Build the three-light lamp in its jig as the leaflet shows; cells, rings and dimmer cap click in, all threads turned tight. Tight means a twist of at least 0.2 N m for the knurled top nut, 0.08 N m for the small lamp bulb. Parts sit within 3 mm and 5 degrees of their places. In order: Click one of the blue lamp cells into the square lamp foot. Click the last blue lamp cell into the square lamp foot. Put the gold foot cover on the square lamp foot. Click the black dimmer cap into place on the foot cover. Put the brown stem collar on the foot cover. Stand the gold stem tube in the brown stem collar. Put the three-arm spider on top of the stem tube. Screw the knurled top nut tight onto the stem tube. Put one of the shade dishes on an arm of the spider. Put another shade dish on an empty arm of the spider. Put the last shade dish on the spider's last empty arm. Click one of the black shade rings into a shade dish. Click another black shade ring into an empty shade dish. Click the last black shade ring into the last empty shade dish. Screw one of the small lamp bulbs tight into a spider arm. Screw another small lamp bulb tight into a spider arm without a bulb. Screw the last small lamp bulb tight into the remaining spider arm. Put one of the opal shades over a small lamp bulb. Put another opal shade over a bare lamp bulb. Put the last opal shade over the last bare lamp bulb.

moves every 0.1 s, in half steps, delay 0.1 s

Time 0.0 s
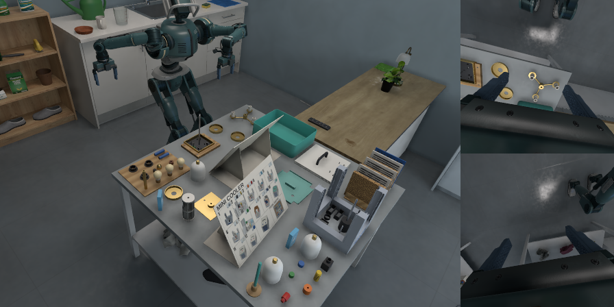C539 R333735683500600500566500575110e407663686 L510731724500600499565500576110e529682796

hold
B502498500
B507494500
B515488499
B523482499
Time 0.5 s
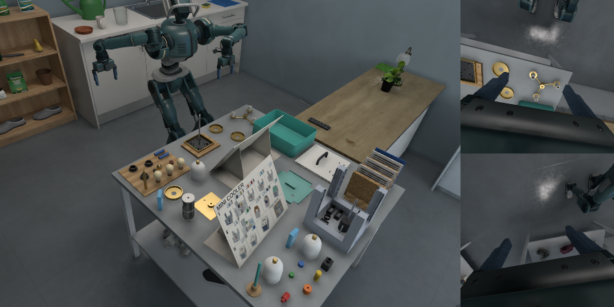C539 R333735680500600500566500575110e407663684 L510731722500600499565500576110e529682795

B529478499
B534473498
B538470498
B541467498
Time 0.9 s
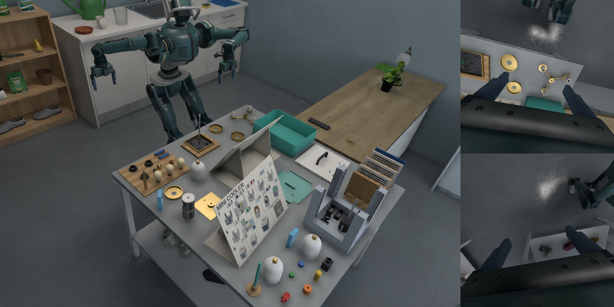C539 R336735664500600500566500575110e410663669 L513731704500600499565500576110e532682779

B543466498
B544465498
B543466498
B541467497
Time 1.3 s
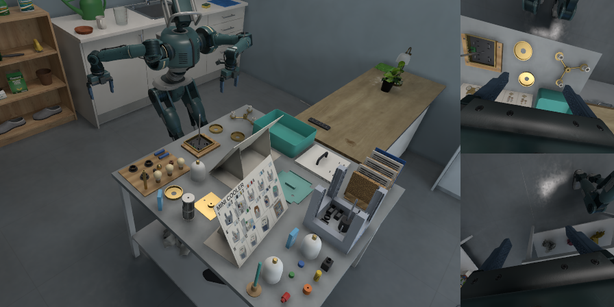C539 R340735640500600500566500575110e413663645 L517731679500600499566500575110e536682754

B538470498
B534474498
B529477499
B522482499
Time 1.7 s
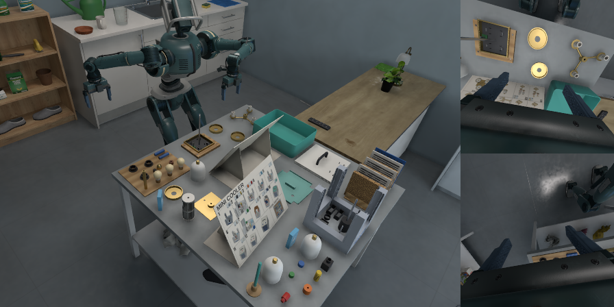C539 R343735620500600500567500574110e417663624 L520731658500600500566500575110e540682732

B515488499
B508494499
hold
hold
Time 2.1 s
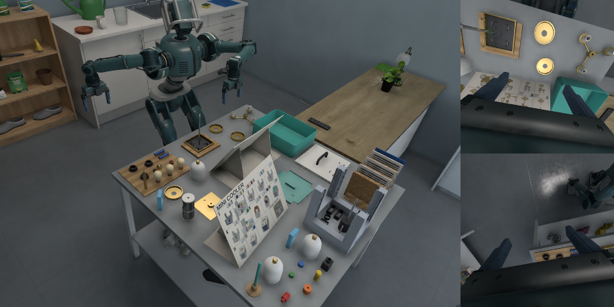C539 R344735612500600500567500574110e418663614 L521731650500600500566500575110e541682722

hold
hold
hold
R521514496502508498460
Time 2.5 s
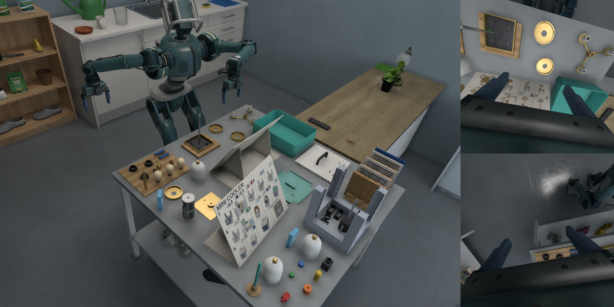C539 R344735613500600500567500574110e418663615 L521731651500600499566500575110e541682723

R545528493507518495460
R568540490513528491460
R580548487517538490460
R586554488522546488460
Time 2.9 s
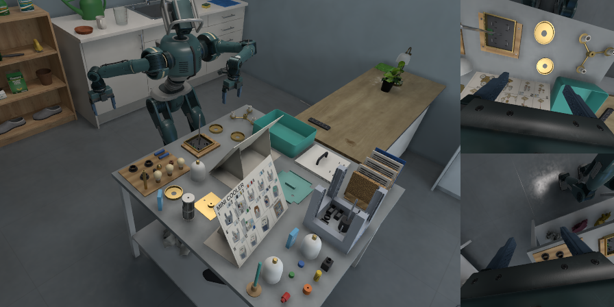C539 R355742611505600507578492562086e424667614 L521731651500600499566500575110e541682723

R590554491525550489460
R590552489527552489460
R588552488529554491466
R588552488533556494500
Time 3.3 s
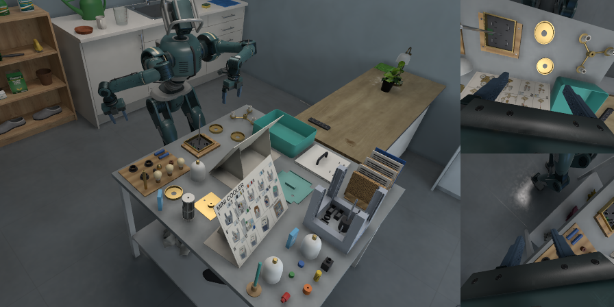C539 R375754608518596521594477525050e434677614 L521731651500600499566500575110e541682723

R590552489537556496500
R588550488538554499500
R588550488540552501500
R586548488538548502500
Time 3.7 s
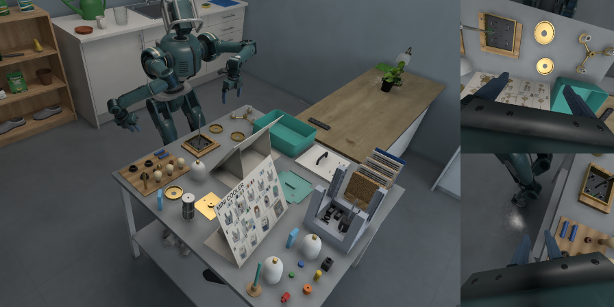C539 R395766605532587537594475477029e440687614 L521731651500600499566500575110e541682723

R586548488538544504500
R586550486537540506500
R584550486536534506500e504530500
R568540488526526505500e502522500
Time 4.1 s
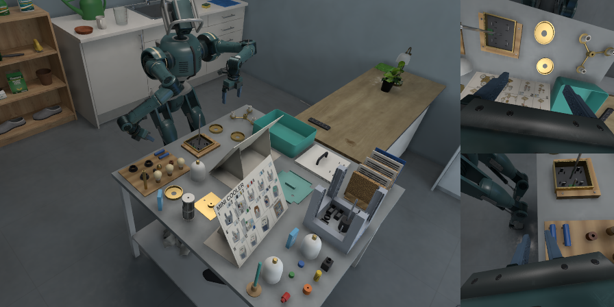C539 R412775603542577548584488446029e443697614 L521731651500600499566500575110e541682723

R547528492516518504500
R531516496510510503500
R517508496
R506504497500502500500
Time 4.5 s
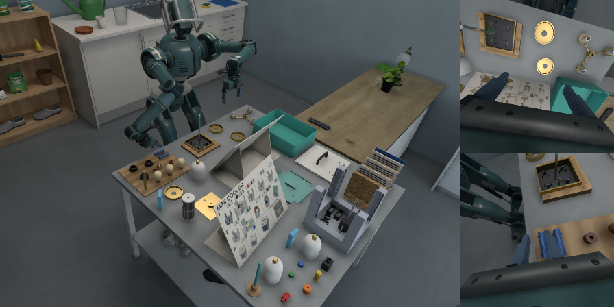C539 R424782601547571553575500434029e444701615 L521731651500600499566500575110e541682723

hold
hold
hold
hold
R498512498
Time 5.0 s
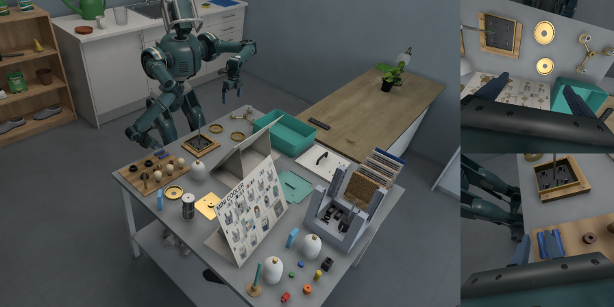C539 R425783601547571553575500433029e444702615 L521731651500600499566500575110e541682723

R498526496
R500536496502502500500
R500542496
R500536498
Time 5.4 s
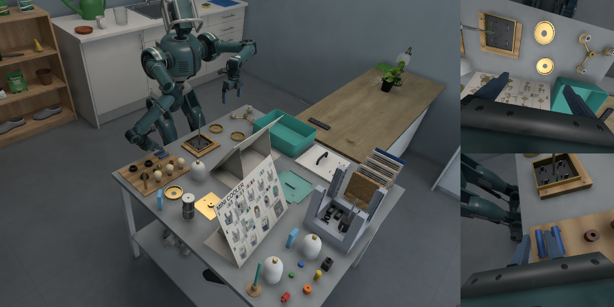C539 R425786600547571553574500433029e443705614 L521731651500600499566500575110e541682723

R498526500
R500516500
R500510500
R500504500
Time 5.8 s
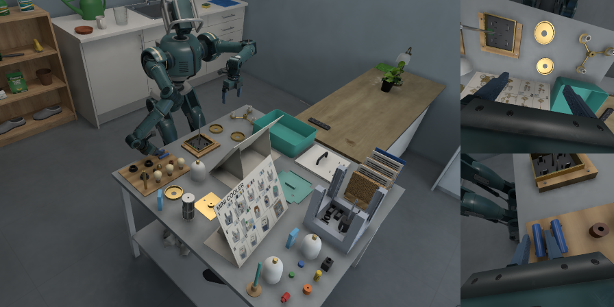C539 R425794599547570553574500433029e441710613 L521731651500600499566500575110e541682723

hold
hold
R500500500500500500470
hold
hold
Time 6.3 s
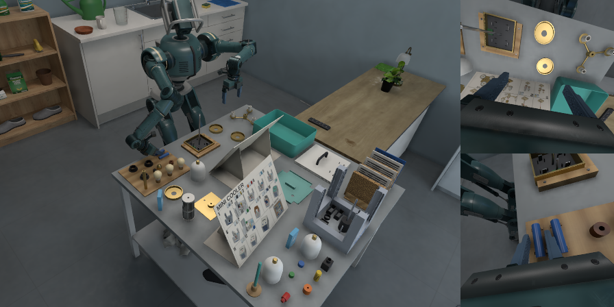C539 R425794599548571553574500433027e441710613 L521731651500600499566500575110e541682723

hold
hold
hold
R500492500
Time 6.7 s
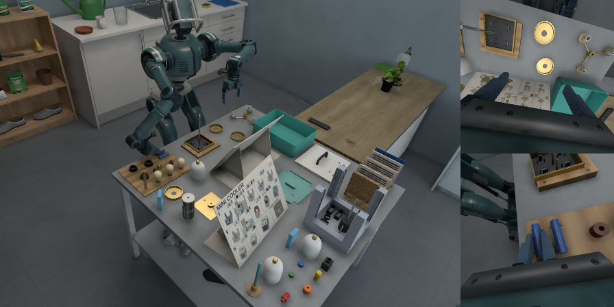C539 R425794599548570553574500433016e441710613 L521731651500600499566500575110e541682723

R500480500
R510466503
R525452509
R548450516e540448521
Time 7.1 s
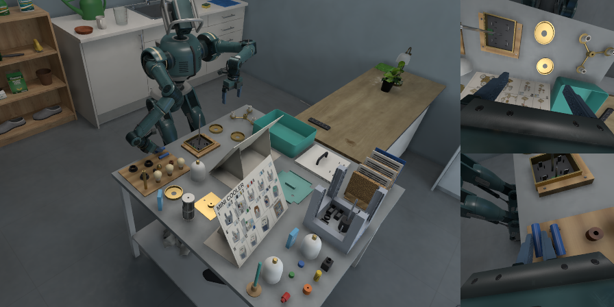C539 R426789600548571552574500433016e443707614 L521731651500600499566500575110e541682722

R574458525500500500500
R591466531
R597472534
R597484534
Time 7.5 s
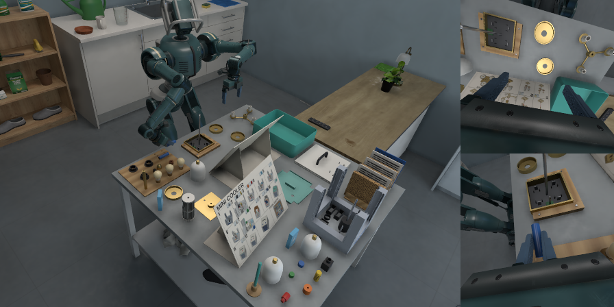C539 R443780606548571552574500433016e454697622 L521731651500600499566500575110e541682722

R595498533500498500500
R597510534e539492547
R597518532e531494542
R585520528
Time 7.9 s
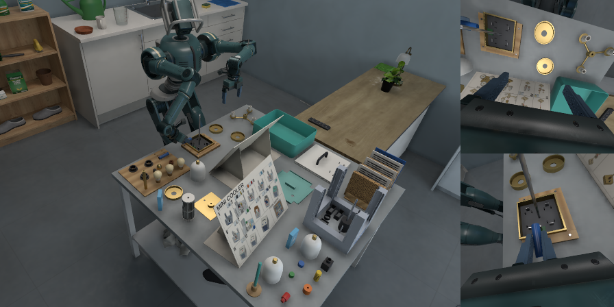C539 R465780613547571553575500433016e465693634 L521731651500600499566500575110e541682722

R566518522
R543512515502500500500
R523506509
R512504503
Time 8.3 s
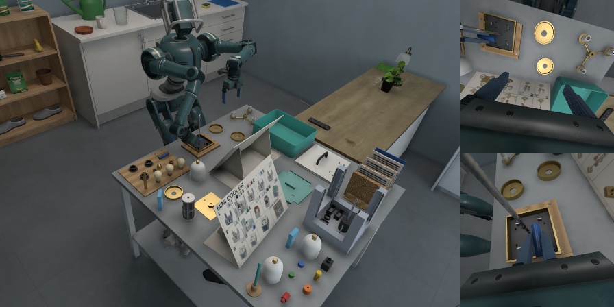C539 R478783617547570553575501433016e469693640 L521731651500600499566500575110e541682723

hold
R500500500
hold
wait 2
R509506507
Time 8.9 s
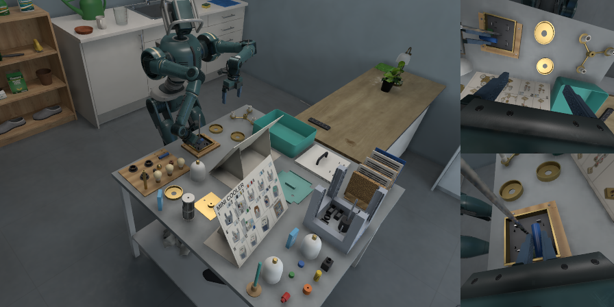C539 R479784618547570553575501433016e470694641 L521731651500600499566500575110e541682723

R518514514
R524520519
R526524519500502500500
R516522514
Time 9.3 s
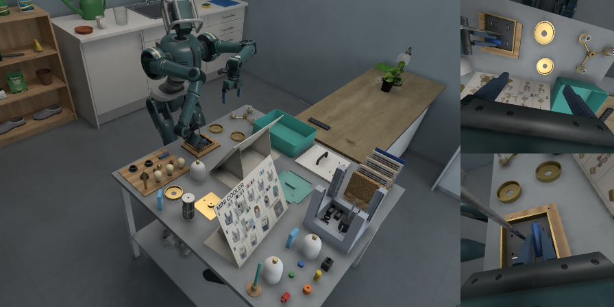C539 R483787621547570553575501433016e471695643 L521731651500600499566500575110e541682723

R505516505
R500512500
R500512500
R500512500
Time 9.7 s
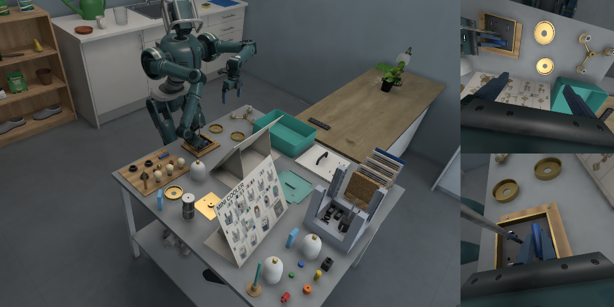C539 R484791622547570553574501433016e471698643 L521731651500600499566500575110e541682723

R500512500
hold
R500502500
hold
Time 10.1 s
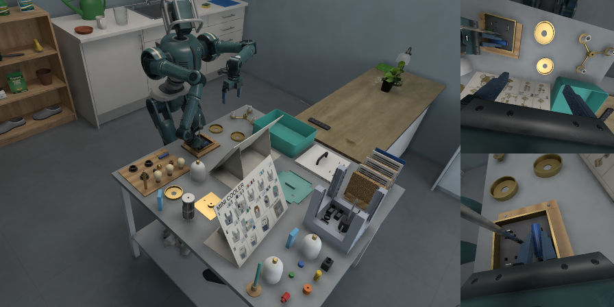C539 R484793622547570553574501433016e471699643 L521731651500600499566500575110e541682723

hold
R500508500
R500516500
R500522500
R500524502498500500500
R500518502
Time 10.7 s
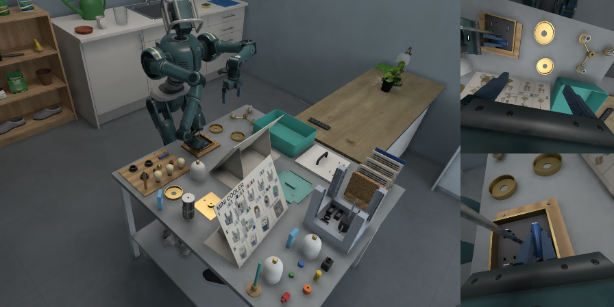C539 R484795622548570553574501433017e471701642 L521731651500600499566500575110e541682723

hold
R500512502
R500506502
R500500500
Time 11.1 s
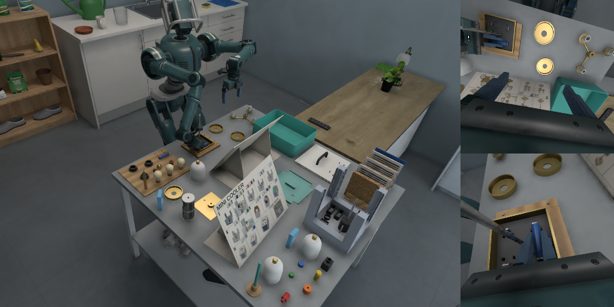C539 R484795622549570553574499433016e471701642 L521731651500600499566500575110e541682723

R500498500
hold
R500496500
hold
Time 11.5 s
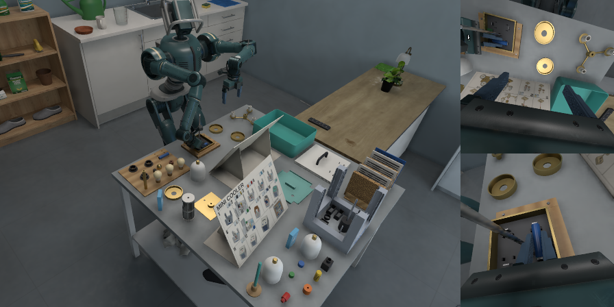C539 R484794622548570553574500433016e471701643 L521731651500600499566500575110e541682723

hold
R500498500500500500512e497496494
hold
R498496498
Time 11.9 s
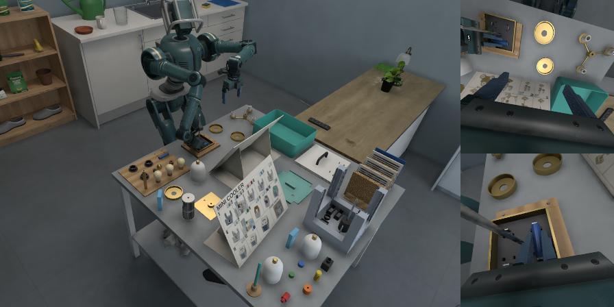C539 R485794622548571552574500433019e471700643 L521731651500600499566500575110e541682723

R498492498
R493478493
R486464486
R470452468
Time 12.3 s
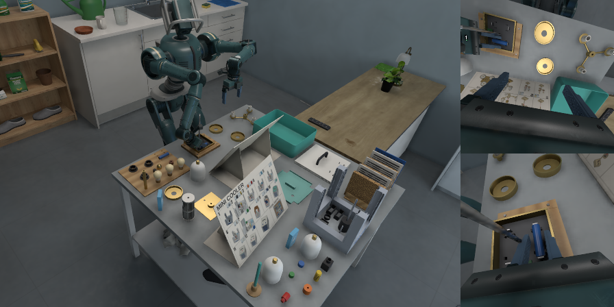C539 R484792621548571552574500433028e471698642 L521731651500600499566500575110e541682723

R449452454
R431468452
R421486456e467500454
R416496458e460506447
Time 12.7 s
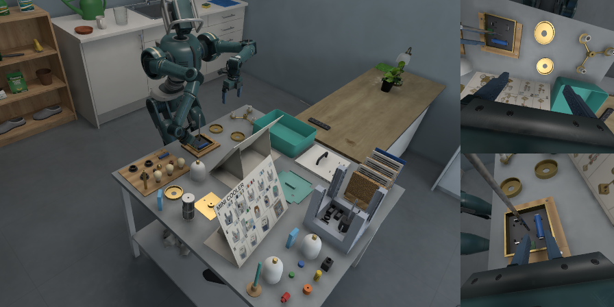C539 R473782613548571552574500433028e467694637 L521731651500600499566500575110e541682723

R414498460
R412500459
R414500460
R416502460
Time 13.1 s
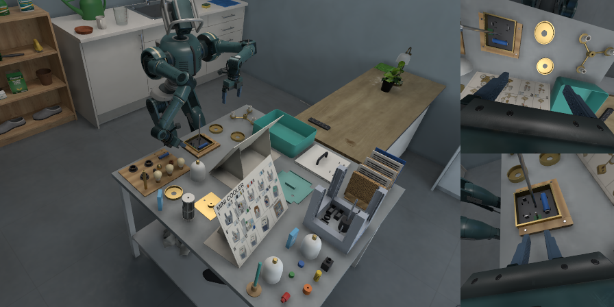C539 R454782603548571552574500433028e458697626 L521731651500600499566500575110e541682723

R418502462
R431500470e456512465
R452500478e466504478
R471500487
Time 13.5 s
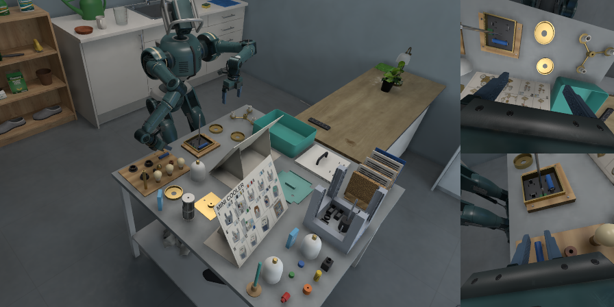C539 R436782596548570553574500433028e447701617 L521731651500600499566500575110e541682723

R485500492
R495500495
hold
hold
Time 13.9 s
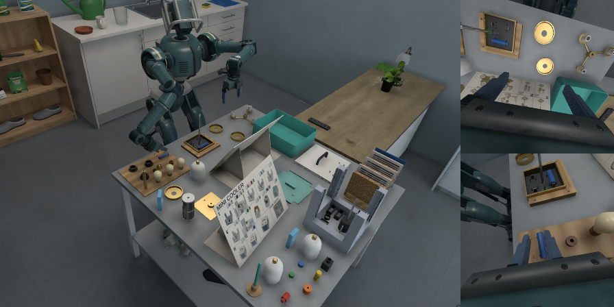C539 R432782593547571553574500433028e444702615 L521731651500600499566500575110e541682723

hold
R500500500
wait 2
R500512498
R500528498
R500540498
R500544498
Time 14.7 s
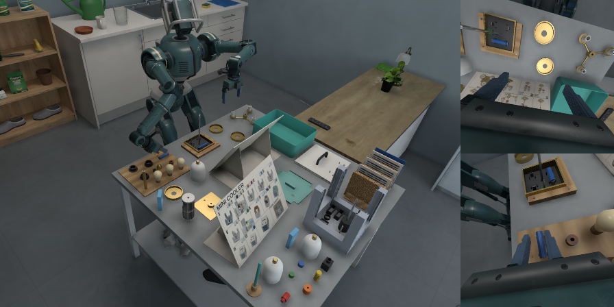C539 R432785593547571553574500433028e443704614 L521731651500600499566500575110e541682723

R500538498
R500528498
R500518500
R500510500
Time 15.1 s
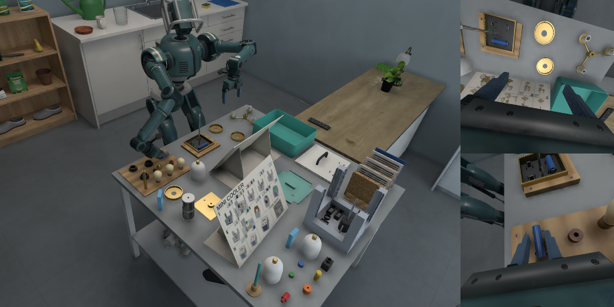C539 R432793593547571553574500433028e441710614 L521731651500600499566500575110e541682723

R500504500
hold
hold
R500500500498500500471
hold
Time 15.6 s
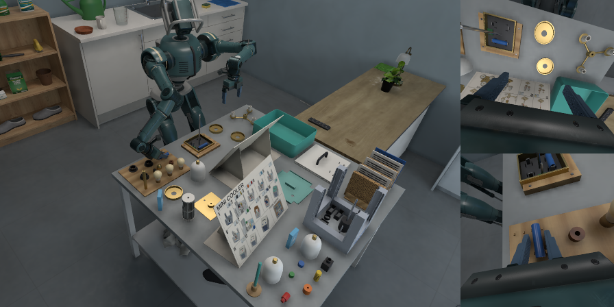C539 R432794593547571552574500433028e441711614 L521731651500600499566500575110e541682723

hold
hold
hold
hold
R500494500
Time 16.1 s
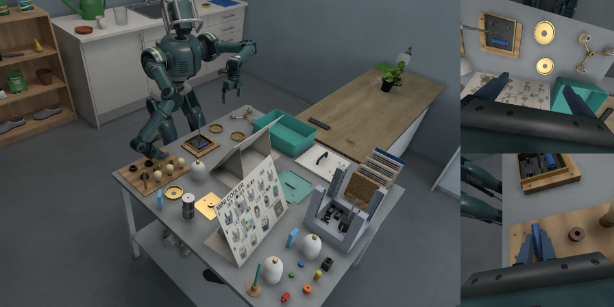C539 R432794593547571552574500433016e441711614 L521731651500600499566500575110e541682723

R500482500
R507468507e510470501
R518458518
R534464536
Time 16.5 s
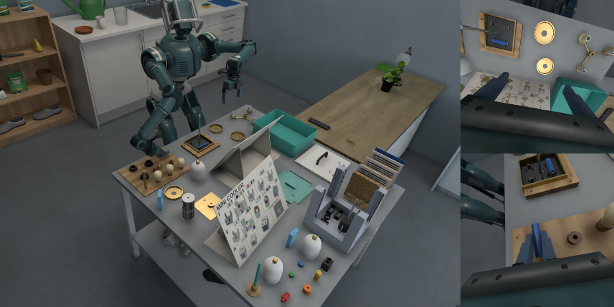C539 R433789594548571552574499433016e443708614 L521731651500600499566500575110e541682723

R552480555
R563492566
R566496570
R568494573e550472550
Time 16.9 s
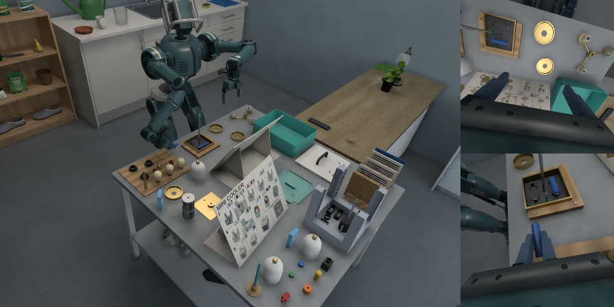C539 R445785606548571552574500433016e454700622 L521731651500600499566500575110e541682722

R566494570502498500500
R564494568
R566494568
R557496561
